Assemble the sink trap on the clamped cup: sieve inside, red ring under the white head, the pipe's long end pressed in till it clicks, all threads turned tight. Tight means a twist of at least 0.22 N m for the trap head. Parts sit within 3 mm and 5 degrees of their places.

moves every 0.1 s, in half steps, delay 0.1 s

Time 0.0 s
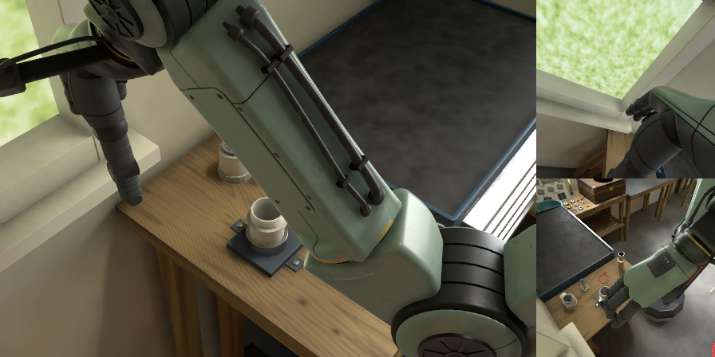C545 R463594355494600502451495587115t519487648i527625649m505626650r484626645e542602316

hold
Rm500498500
Ri497500500m500477498r500488501
Ri495500500m501448482r500451492
Ri493500499m502437455r502431465
Rm502456451r503443438
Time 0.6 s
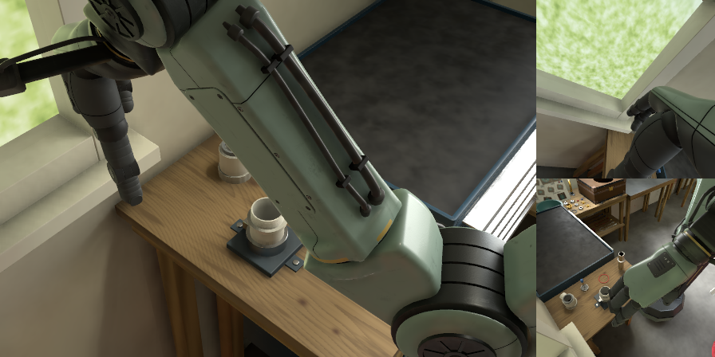C545 R463594355494600502451495587098t519487648i523624649m506583638r483589642e542602316

Rm502482466r504475447
Rm501496487r501495472
Rm500498492
Ri500501500m500499494
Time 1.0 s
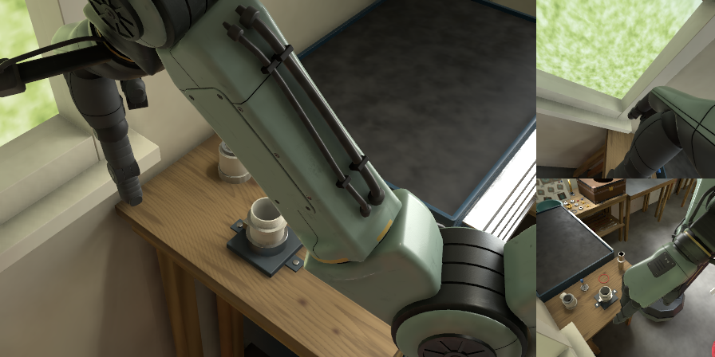C545 R463594355494600502451495587081t520487647i520621650m508553595r487548581e542602316

R509508511500502503500t500503501i500497500m500500496
R524520527499508507500t500507501i500493500
R541532544496512510500t500510501i500491500
R555544559495516514500t500511500i500491500
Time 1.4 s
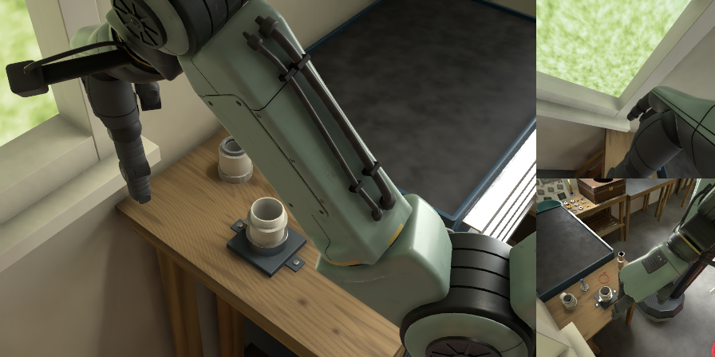C545 R466596357491600502453494588075t520490648i520616650m508552590r487548580e545604317

R561550564495518517500t500510500i500491500
R561550564495518517500t500510500i500490500
R561550564495518517500t500510500i500489500
R561552564497518516500t500511500i500489500
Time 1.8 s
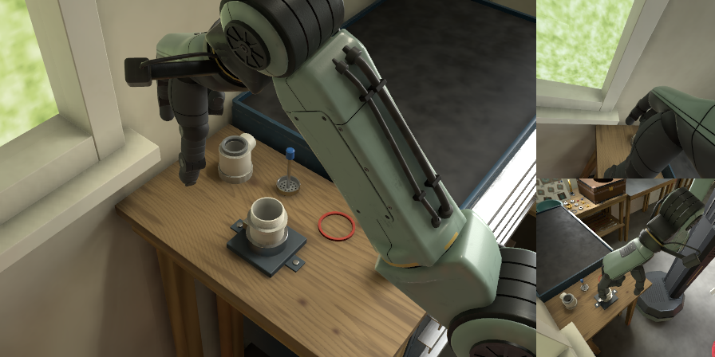C545 R479607373478597500468493594053t520506649i520602650m508553590r487548580e559615322

R561552564497518516500t500511500i500489500
R561552564495518517500t500510500i500490500
R561552564495520517500t500510500i500490500
R561552564497520516500t499510500i500489500
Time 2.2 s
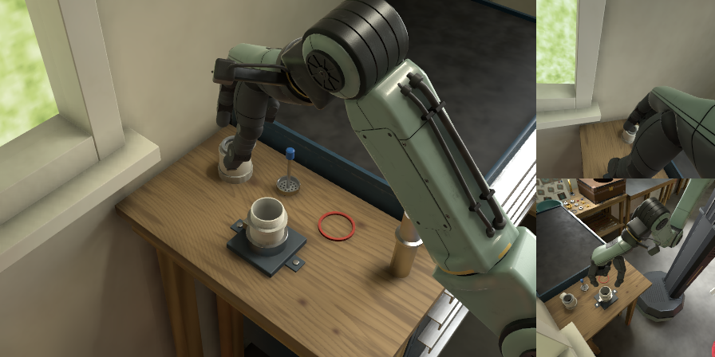C545 R492619387465594500482493598033t520519649i520589650m508553590r487548580e575625324

R559550563497518516500t500510500i500495500
R559550563495518517500t500510500i500495500
R559552563495520517500t501506498i501491498m500500499r500500498
R561552564497520516500t500499500i500498500m500500501r500500499
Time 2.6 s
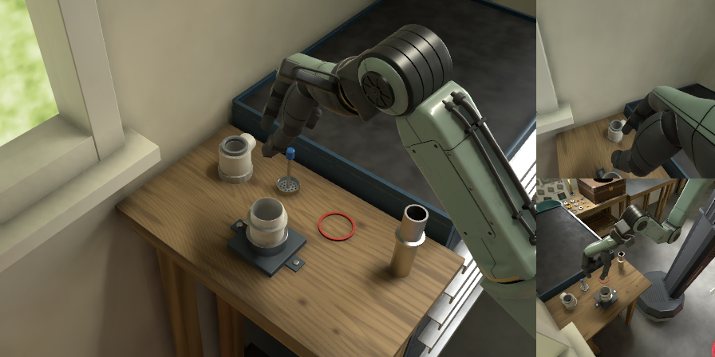C545 R505630401454589503497495600016t520531649i520580650m508553589r487548580e589630323

R561552564497518516500t500501500i500501500m500500501
R558552562498518517500t500504499i500497499m500500499
R550544552498516514500t501515497i502486496m500500496r500501497
R539532540499514510500t500500501i500502501m499500500r500500501
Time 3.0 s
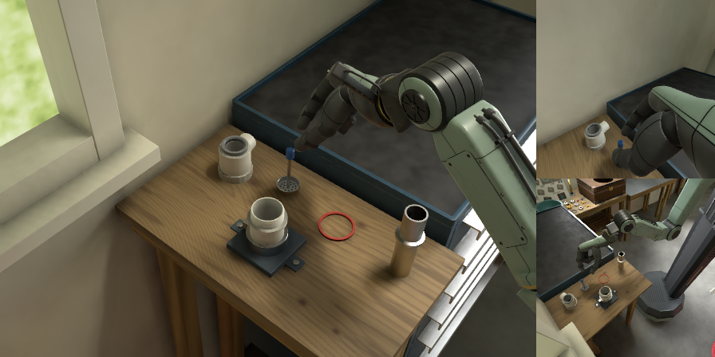C545 R516640414445583506509498600013t520533648i521577649m508552590r487548579e599633321

R524520524500510506500t500502500i500500501m500500501r499500500
R509510508500504503500t499494502i498508502m500500502r500500502
Ri499504501
hold
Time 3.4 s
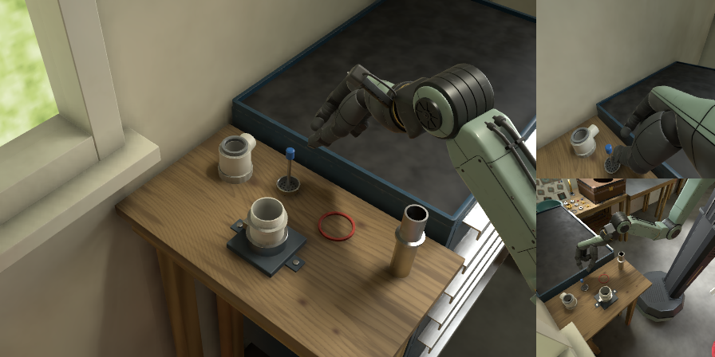C545 R522645420440580509516500599009t520536648i521576650m508552589r486549579e602634320

Rt500498500i500502500
R485506505
R461518514
R454534516
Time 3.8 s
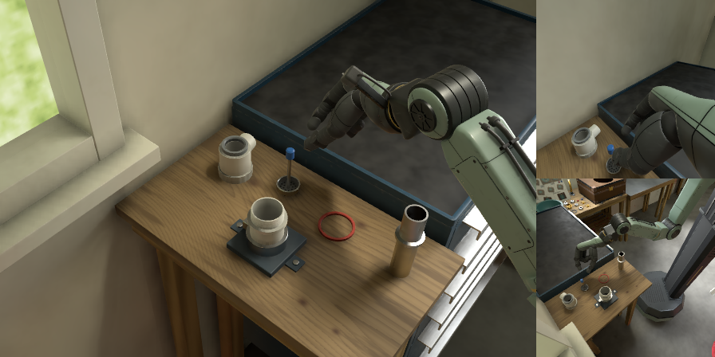C545 R519646420440580509516500599013t519534649i521578650m508552589r487549580e601634320

R464548514
R481550507501500498500
R496544502
R501530498
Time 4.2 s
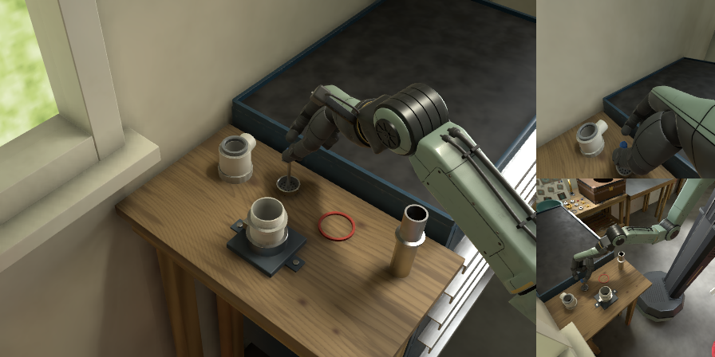C545 R512656423441580509515500599013t519533649i521578650m508552589r487549580e598633323

hold
R500502500
hold
Rt500501500
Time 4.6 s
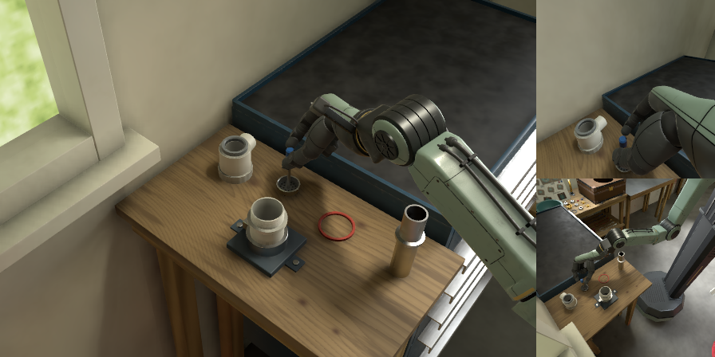C545 R513658423441580510515499599013t519533649i521578650m508552589r487549580e599633322

Rt500505500i500497500
Rt500506500i500496500
Rt500505500i500495500
Rt500505500i500495500
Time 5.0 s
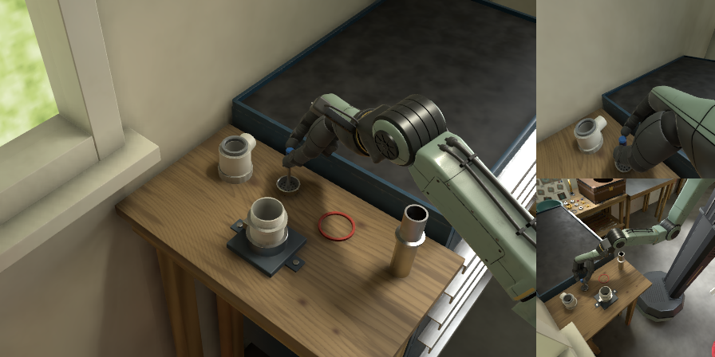C545 R513658423441580510516499599007t519538649i521575650m508552589r487549580e599633322

Rt500504500i501495500
Rt500504500i501495500
Rt500501500i500499500
Rt500505498i500496498m500500499r500500499
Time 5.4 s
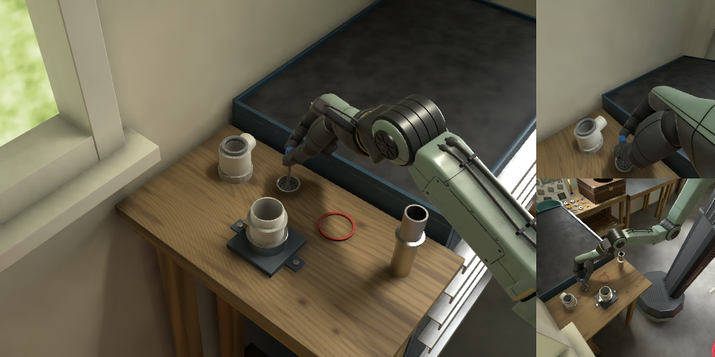C545 R513658423441580510516499599002t519541649i522571651m508552589r487549580e599633322

Rt501509497i501492497m500500496r500500496
Rt501510497i502490497
Rm500500496r500500496
Rm500500496r500500497
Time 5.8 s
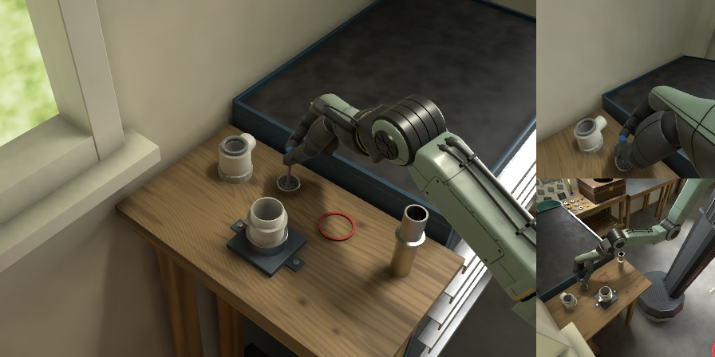C545 R513658423441580510516499599000t519542648i522570650m508553586r487549576e599633322

Rt501510497m500500496r500500497
Rm500500496r500500497
Rm500500496r500501497
hold
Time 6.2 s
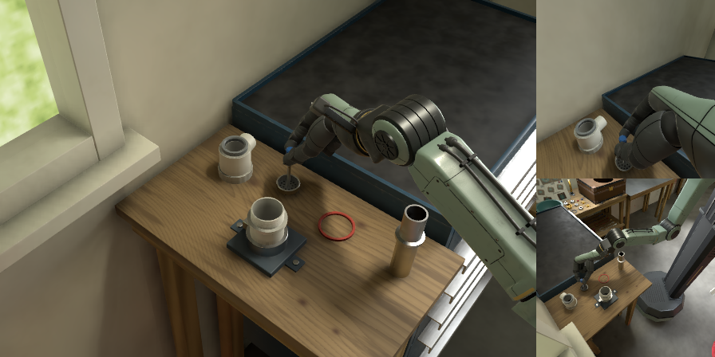C545 R513658423441580510516499599000t519542648i522570650m508553581r487549572e599633322

R500492500m500500497r500501497
R500480500
R500456494t502509497m500501498r500501498
R495432485500502500500
